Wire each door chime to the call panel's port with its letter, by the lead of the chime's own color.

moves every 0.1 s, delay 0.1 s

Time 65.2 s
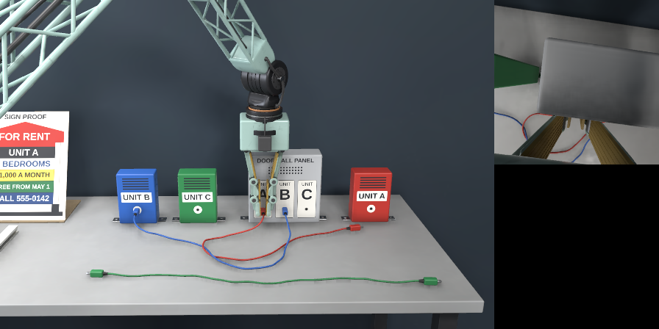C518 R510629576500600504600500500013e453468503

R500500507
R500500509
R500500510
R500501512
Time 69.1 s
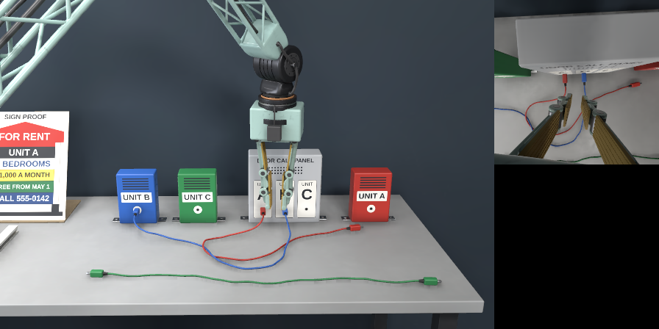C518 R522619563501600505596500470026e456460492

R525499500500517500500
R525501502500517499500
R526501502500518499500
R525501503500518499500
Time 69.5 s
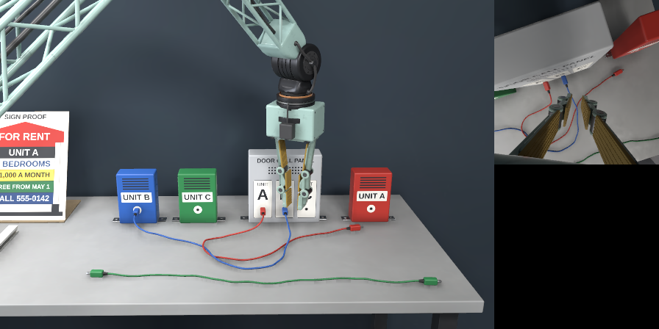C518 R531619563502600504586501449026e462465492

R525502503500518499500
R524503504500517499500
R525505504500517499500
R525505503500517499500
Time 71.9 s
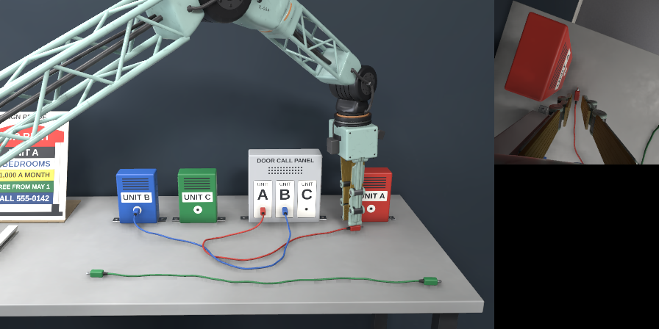C518 R566635569505600501521500402026e483497500

R500509500
hold
hold
R500499500500500500474
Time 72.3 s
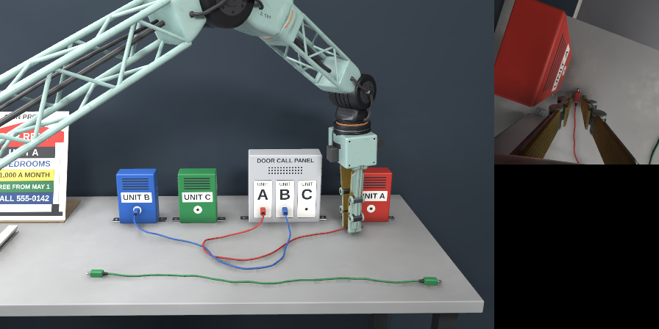C518 R566637569505600501521500402026e483498500

R500500500
hold
hold
hold
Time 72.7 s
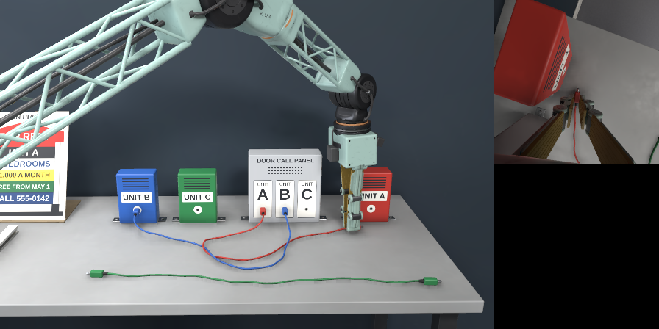C518 R566637569505600501521500402013e483498500

hold
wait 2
R502492497500497500500
R504485493500493500500
R504484493500488500500
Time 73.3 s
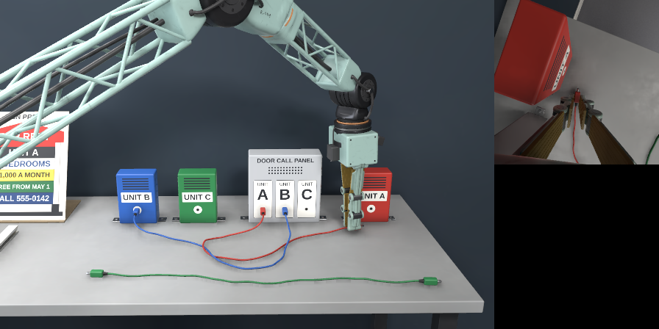C518 R567634568506600501526500403013e483496499

R504489495500484500500
R505492495500482501500
R506492495500481501500
R507493495500481500500
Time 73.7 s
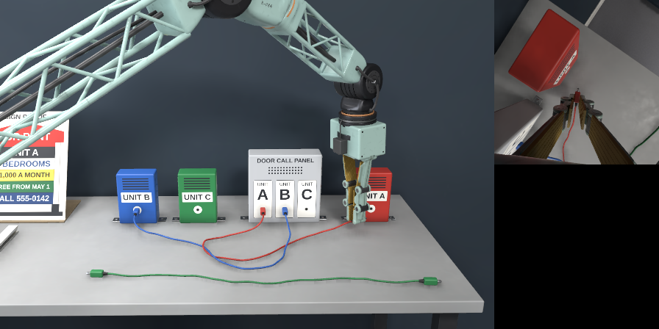C518 R569630566504600503550500414013e484493496

R507494496500481500500
R508495496500482500500
R508497496500482500500
R509497496500481500500
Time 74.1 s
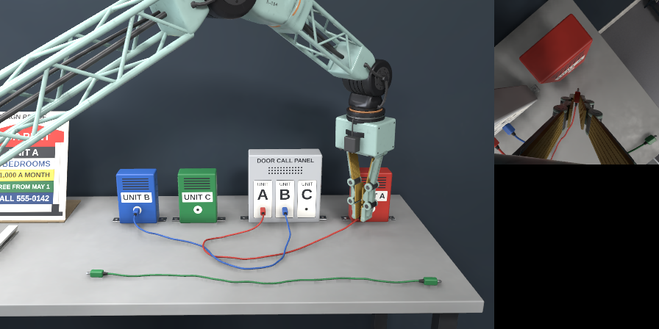C518 R572628564503600504573500431013e486494494

R510498496500481500500
R511500497500482500500
R511500499500482499500
R510500500500482499500
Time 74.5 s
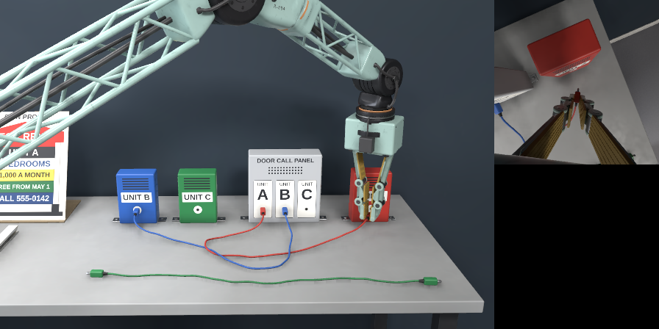C518 R577627563502600504589500455013e489497493

R510500502500482499500
R509501504500481500500
R507502507500481500500
R505503509501482500500
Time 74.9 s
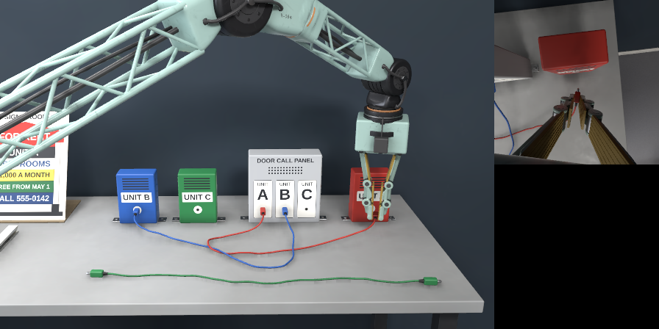C518 R581628565500600505599500485013e491503494

R504503511501483499500
R503504514500488499500
R501503516
R500503511500499500500
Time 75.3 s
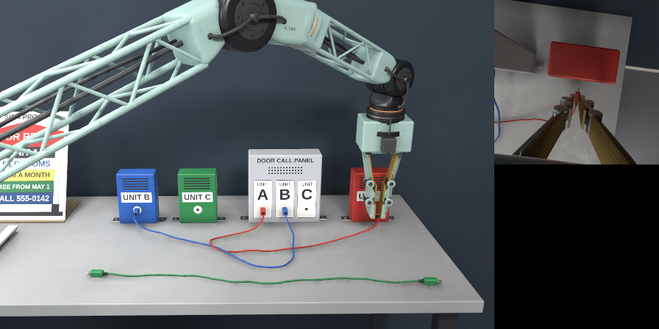C518 R582629570500600505600500500013e492510497

hold
R500499500
hold
hold
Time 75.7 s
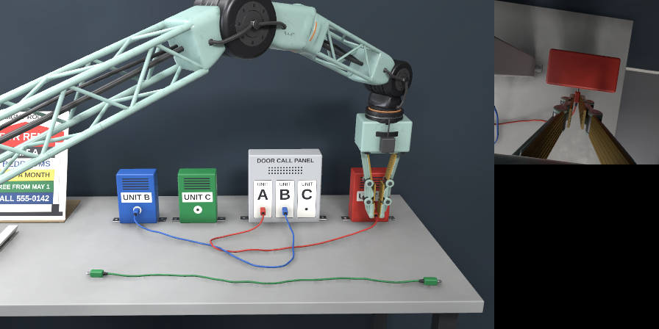C518 R582629571500600505600500500013e493510497

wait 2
R500500502
R500499504
R500500505
R500500505
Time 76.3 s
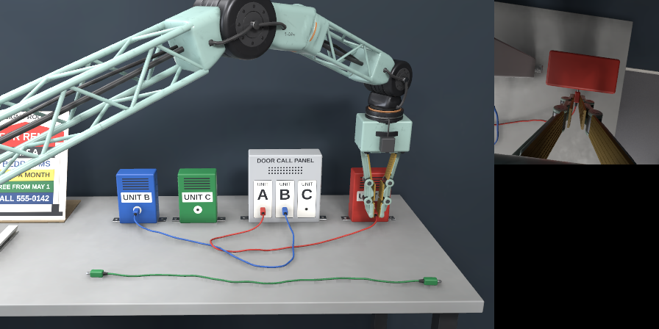C518 R582629572500600505600500500013e493512498

R500500506
R500500505
R500501505
R500500506
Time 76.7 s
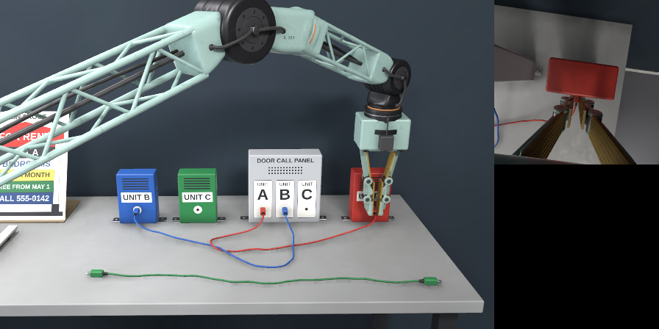C518 R582629574500600505600500500013e493514499

R500500507
R501500507
R501500508
R501501508
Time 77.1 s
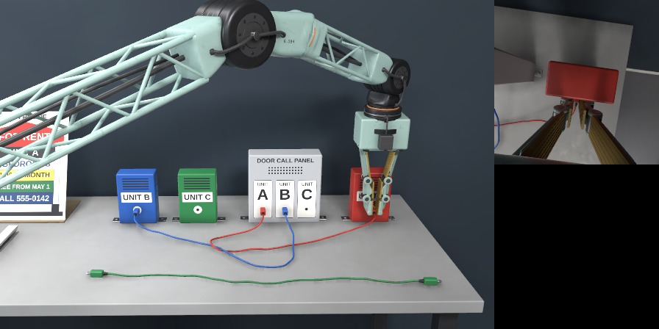C518 R582629576499600504600501500013e493516501

R501500507
R501500508
R501501509
R501501510
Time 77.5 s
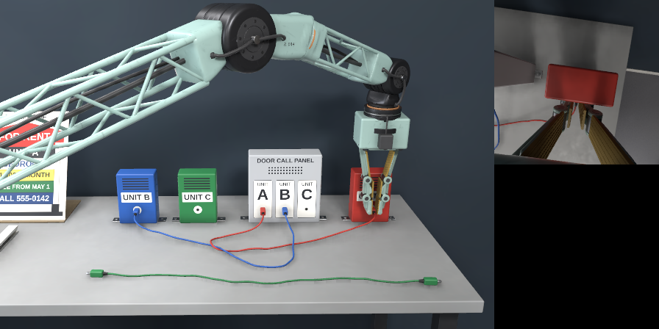C518 R582629576499600504600501500013e493518501

R501501512
R501501513
R500501500500500500500
hold
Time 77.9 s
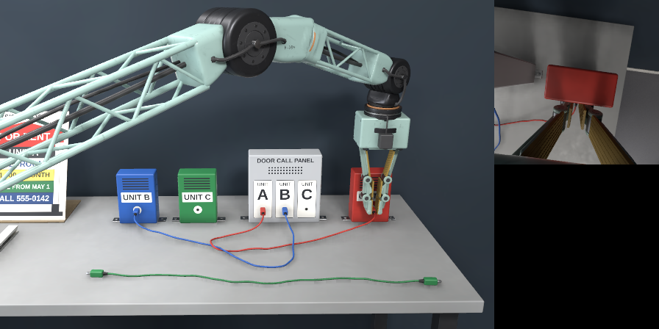C518 R582629576499600502600501500013e493519502

R500501501
hold
hold
hold
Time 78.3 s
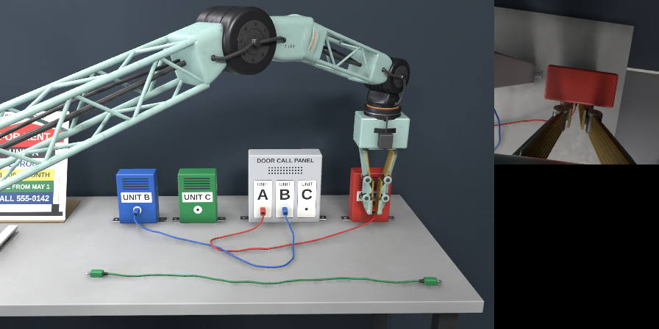C518 R582629576499600503600501500013e493519502

R499501501
R499501500
hold
hold
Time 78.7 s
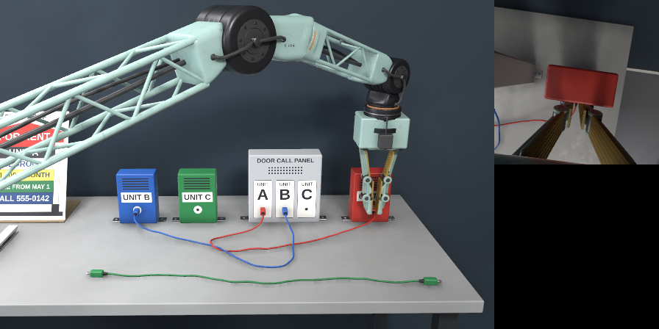C518 R582629576499600503600501500013e493517501

hold
R499501499500500500521
hold
hold
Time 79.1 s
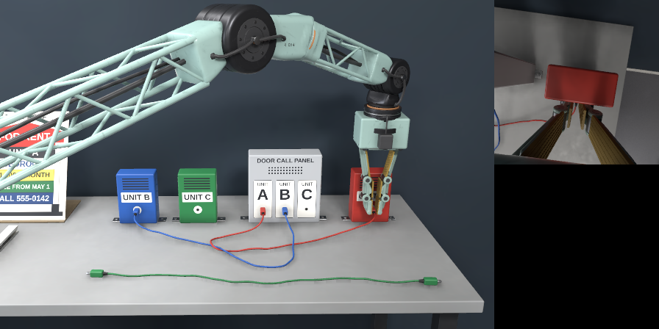C518 R582629576500600504600500500013e493517501

R500500500
hold
hold
hold
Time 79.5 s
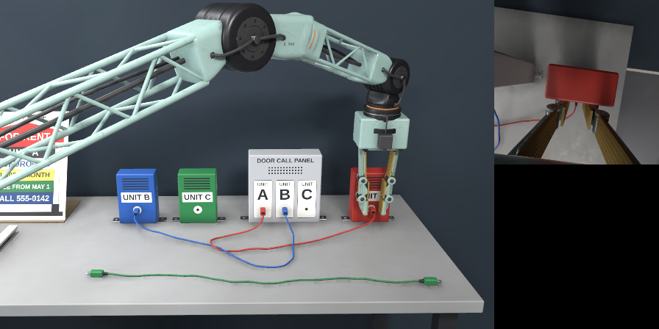C518 R582629576499600503600501500034e493517501

hold
hold
hold
R501500499
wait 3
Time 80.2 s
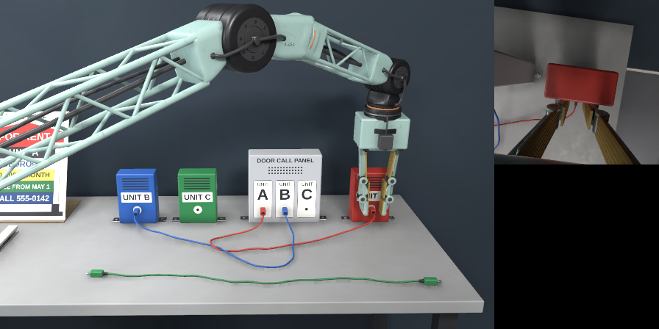C518 R582629576499600503600501500034e493517501

R501490487
R502480474500501500500
R503476468500506500500
R503484470500511500500
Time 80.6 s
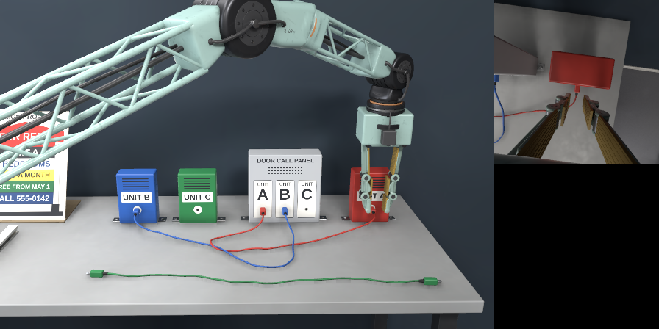C518 R583622567500600504600500496034e492506495

R502491472500515501500
R503491474500518501500
R505495475499519500500
R504497475499519500500
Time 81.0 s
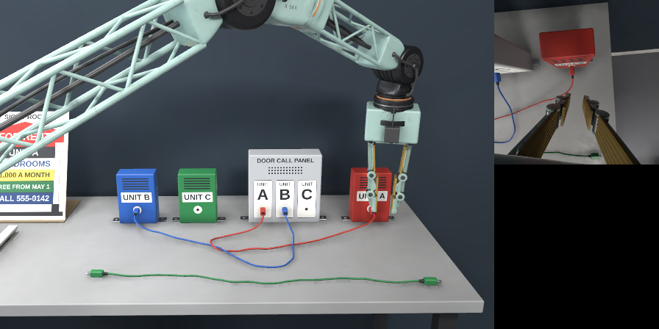C518 R584619555501600504596501471034e492496488

R504498474499519500500
R504499473499519500500
R504500475499519500500
R504499475499519500500
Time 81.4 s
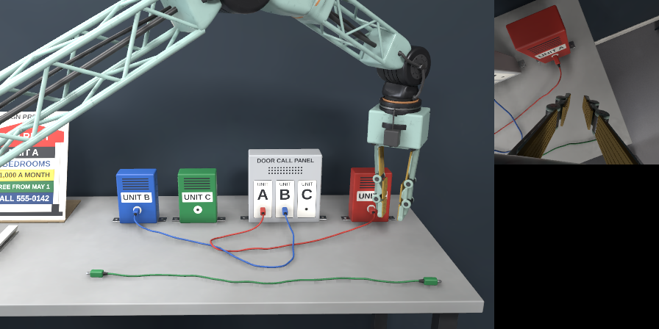C518 R585619543502600504581500441034e492490481

R505500474500519500500
R505501474500519500500
R505501475499518500500
R505502475499518500500
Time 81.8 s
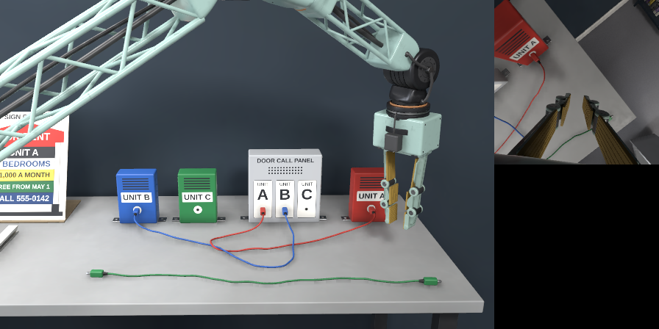C518 R587619533503600503564500423034e492485475

R504505474499519500500
R504504475500519500500
R504505475500519500500
R505505474499519500500
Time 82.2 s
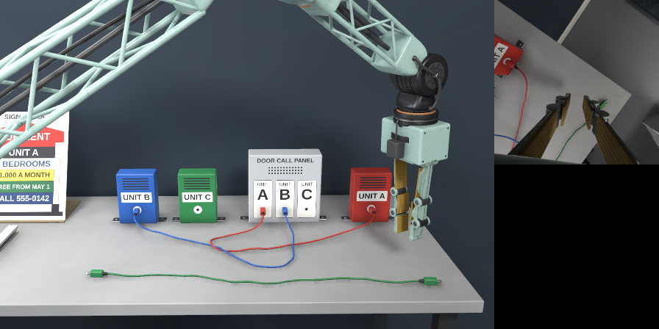C518 R589621521504600502539501408034e494482470

R504506476499519500500
R504507476499518500500
R505508475499518500500
R505509475500518500500
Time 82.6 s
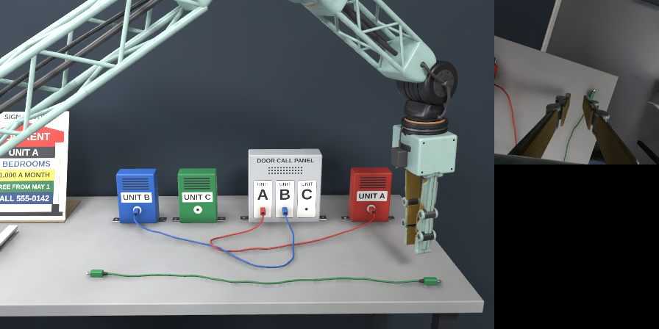C518 R591624511505600501511500401034e495481465

R503509476500515500500
R504508477499510499500
R503506486499505500500
hold
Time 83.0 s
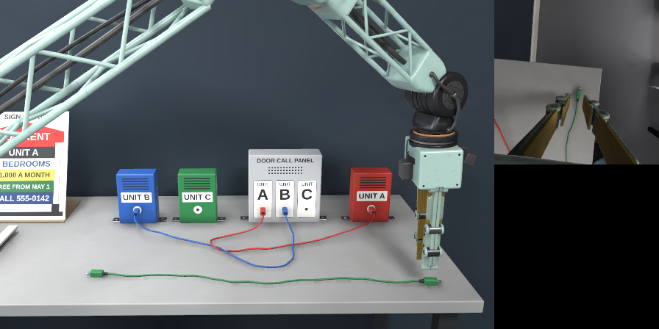C518 R592628502505600500494501400034e497480460

hold
hold
hold
R500512501
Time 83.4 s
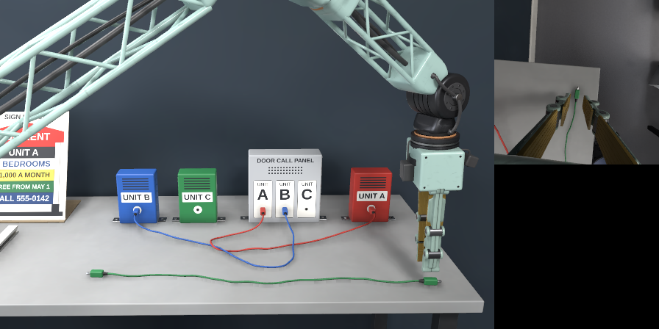C518 R592628502505600500494500400034e497481461

R500523501
R500526500
R500517500
R500509500
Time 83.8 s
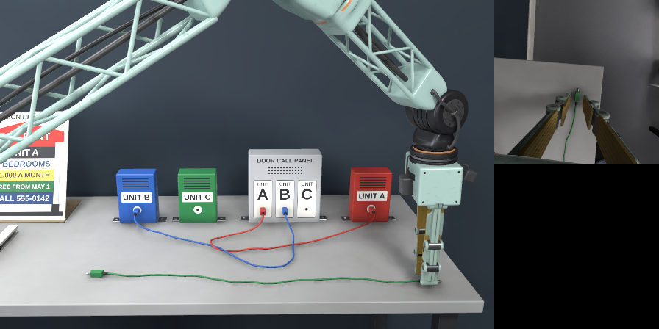C518 R592637502504600500494500400034e500486462

hold
hold
R500499500500500499466
hold
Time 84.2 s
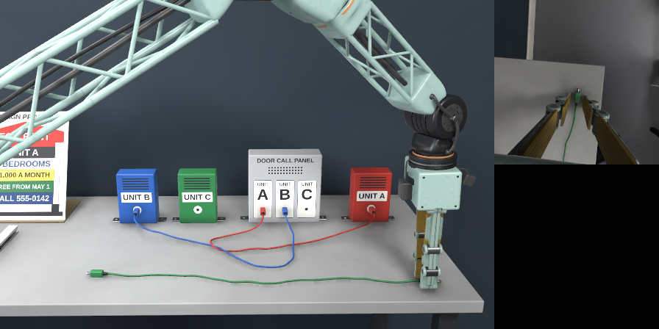C518 R592638502505600500494500400034e500486462

hold
hold
hold
hold
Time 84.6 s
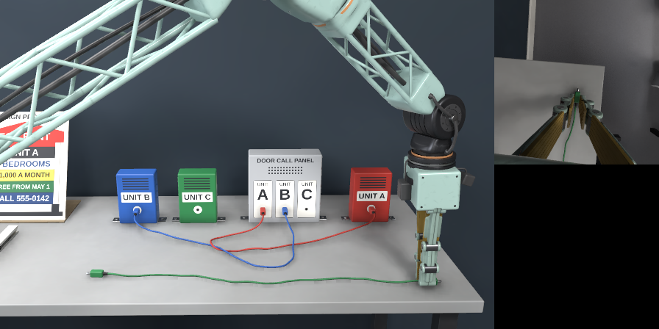C518 R592638502505600500494500400013e500485462

hold
hold
R494487507500497500500
R488475513500494500500
R483470517500489500500
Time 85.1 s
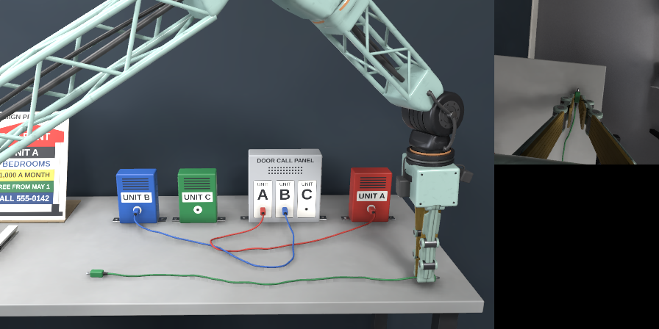C518 R590632505506600500499500400013e497481463

R482477519500483501500
R480483520500481501500
R479486522500481501500
R477491523500481501500
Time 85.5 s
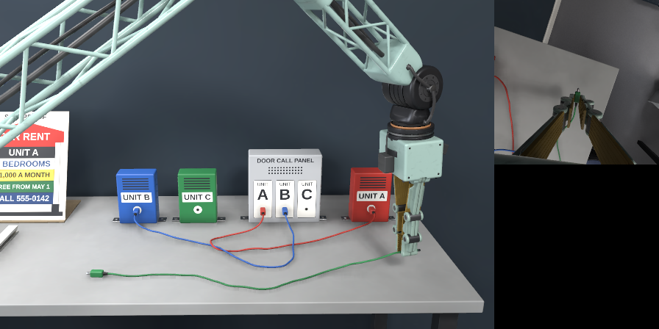C518 R581624514506600502526500403013e489474466

R477493524500481501500
R476496525500482501500
R476499524500482501500
R476499524500481501500
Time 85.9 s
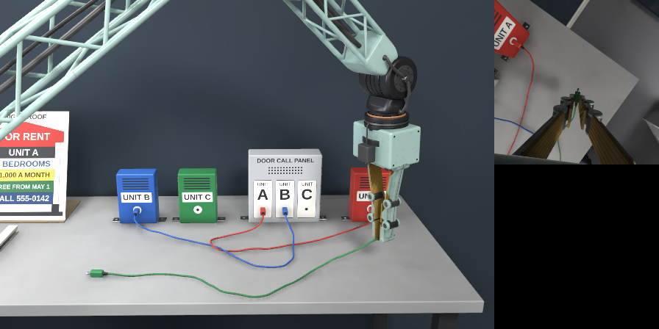C518 R571622524505600502552499414013e484471472

R476499524501481501500
R476499525501481501500
R476499525500481501500
R476498525500482501500
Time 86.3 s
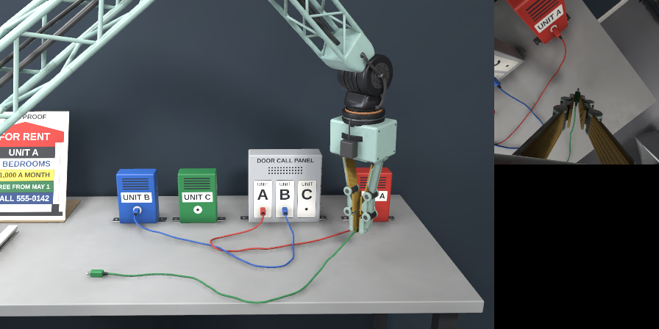C518 R561621535504600504575500433013e478469477

R476499524500482501500
R476499524501481501500
R476500525501481501500
R477501525501481501500
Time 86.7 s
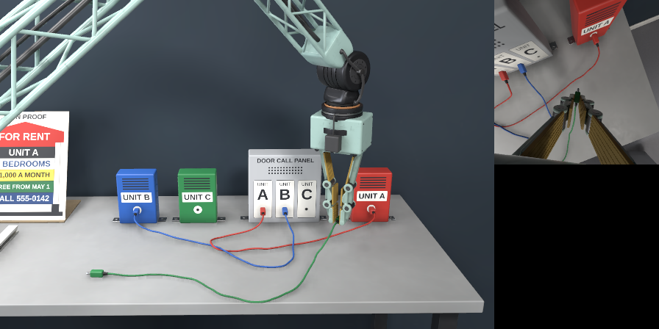C518 R550621546502600504590500457013e473468483

R478502526500481500500
R480504527500482500500
R482507529501482501500
R485511530501482501500
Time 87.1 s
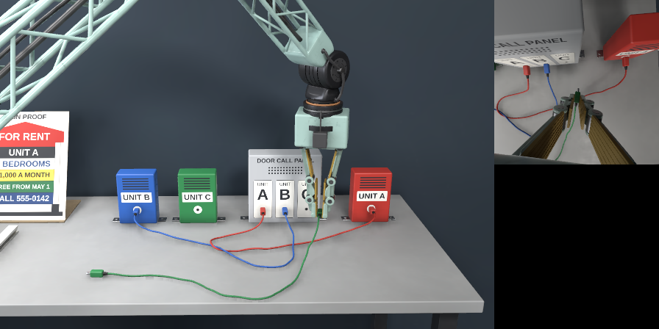C518 R542623558501600504599500484013e469470490

R489513531501484501500
R494513527501490500500
R498513521
R500507511
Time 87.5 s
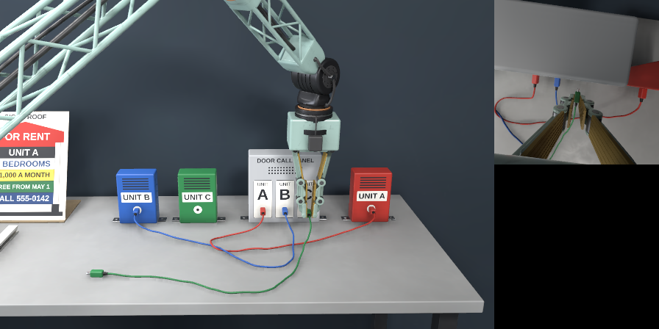C518 R538628570499600504600501500013e469478498

R500503504
hold
hold
hold
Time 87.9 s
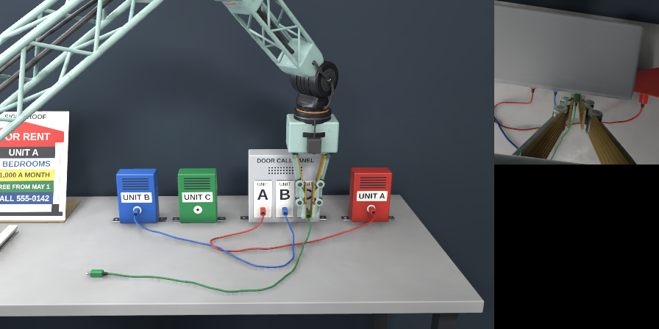C518 R538629571500600505600500500013e469478498

hold
R501500501
R501500503
R501500505
R500500505
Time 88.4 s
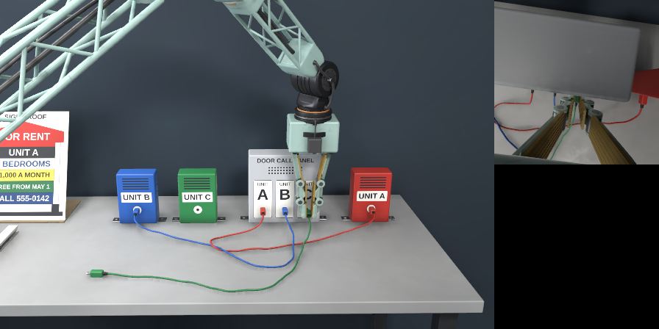C518 R539629572500600505600500500013e469479499

R500500505
R500500506
R500500506
R501500506
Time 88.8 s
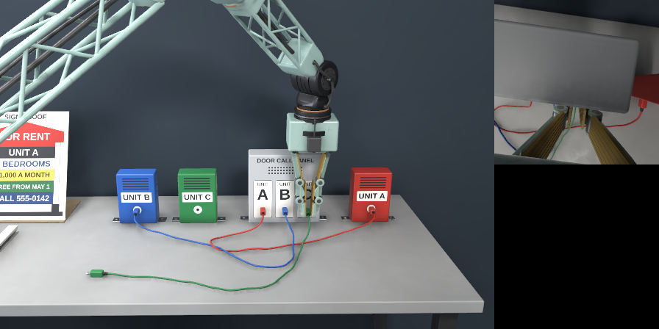C518 R539629574500600505600500500013e469480500

R501500507
R501500507
R501500508
R501500508
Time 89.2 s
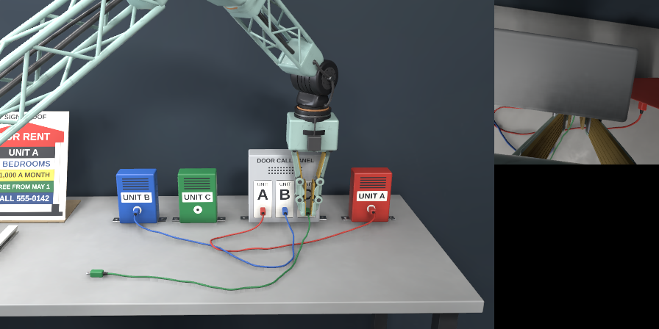C518 R539629575499600504600501500013e469481501

R501500508
R501500508
R501500509
R501500510
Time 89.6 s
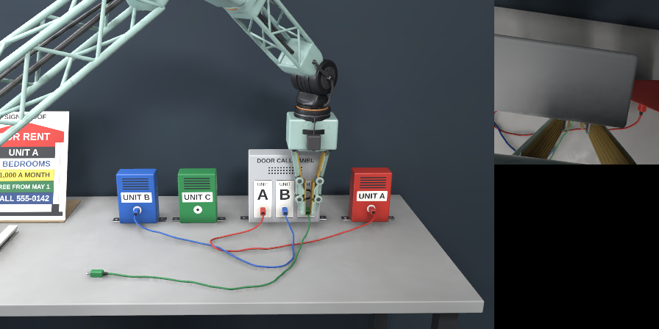C518 R539629576499600504600501500013e469482502

R501500512502500499500
R501500501501500499500
hold
R500500501502500500500
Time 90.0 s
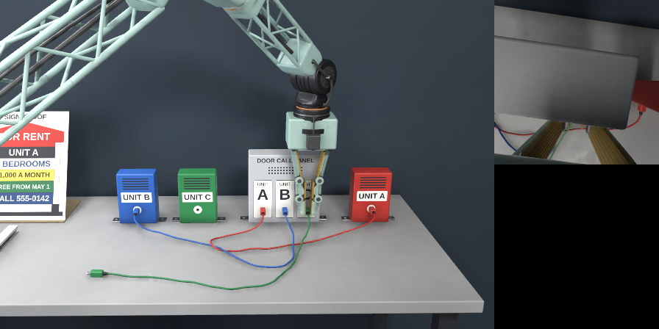C518 R539629576500600504600500500013e469481502

hold
hold
hold
R500500501502500500500
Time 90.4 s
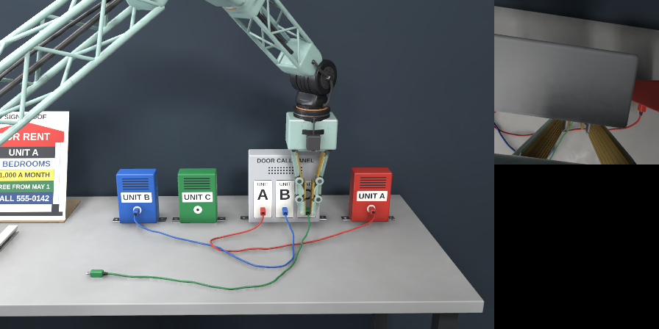C518 R539629576500600504600500500013e469481502

R500500500
hold
hold
hold
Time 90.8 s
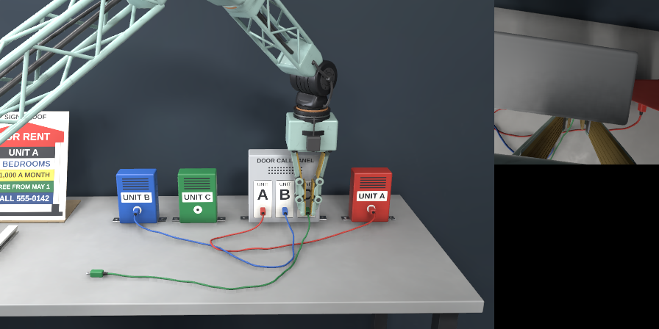C518 R539629576500600505600500500013e469481501

R500500500500500500521
hold
hold
hold
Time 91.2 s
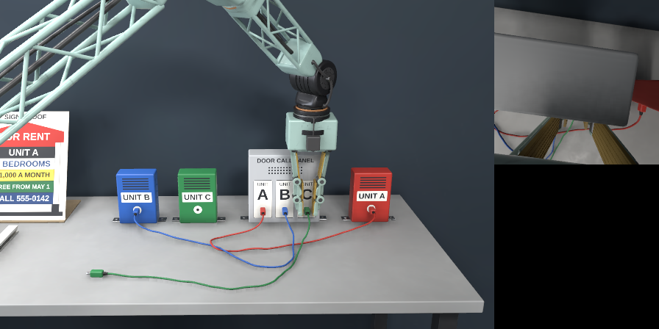C518 R539629576500600505600500500034e469481501

hold
hold
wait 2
R498489488
R495478475500499500500
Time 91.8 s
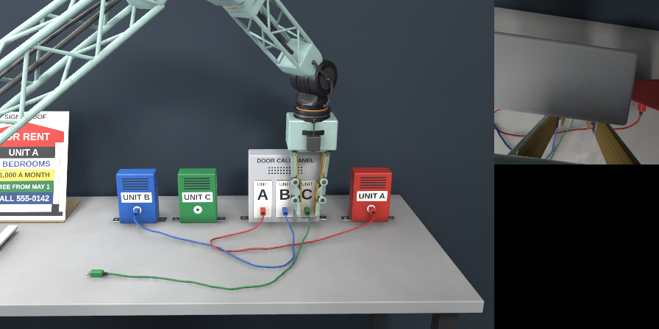C518 R538627572500600505600500500034e468479500

R483473467501495500500
R471480467500491501500
R460487469499486501500
R455493473499483501500
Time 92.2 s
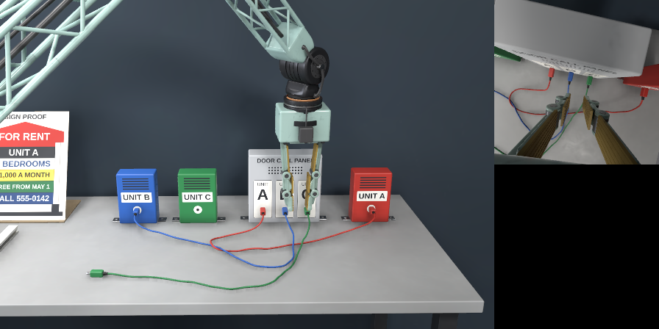C518 R527619560500600507599499513034e461462490

R451499476498481501500
R451500477498481501500
R450500478498481502500
R451499477498481502500
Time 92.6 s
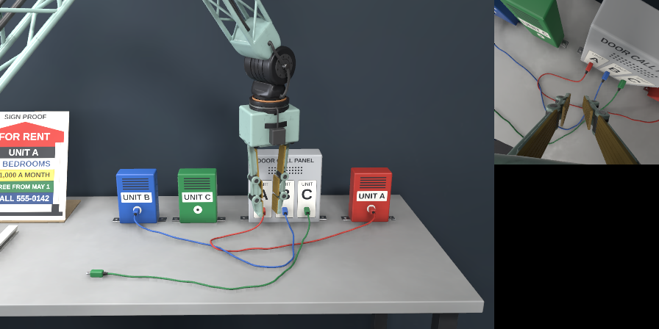C518 R506619550499600506592498540034e449450485

R451500478498481502500
R450500477499481502500
R451500478499481502500
R451500478499481502500
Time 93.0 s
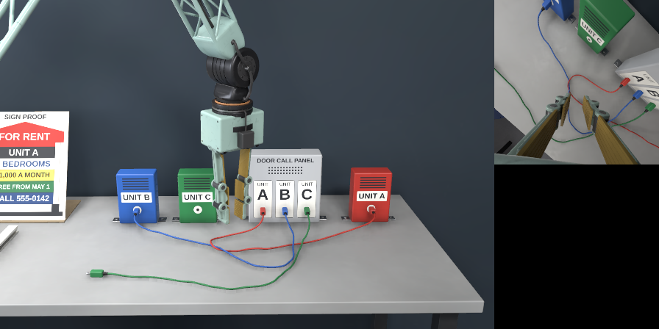C518 R485618541498600505576498564034e439442481

R451500478498481502500
R451499477498481502500
R451500478499482502500
R451501477499482502500
